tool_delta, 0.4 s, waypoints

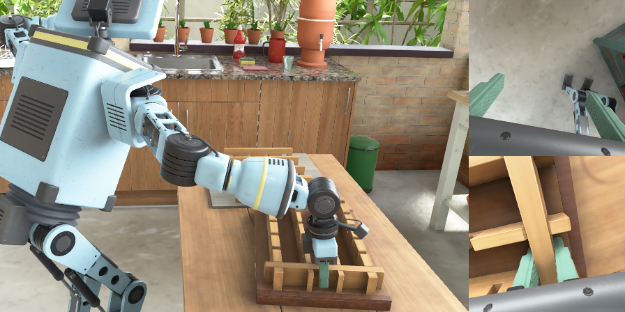R 232 659 923, 11 99 0, -2 0 -100, 20. L -540 465 1981, 0 100 0, 77 0 -63, 110. Base. Camera 706, 2 37 93, 100 -5 0

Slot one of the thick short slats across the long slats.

R501499501499499500515 L500501500 B500500500
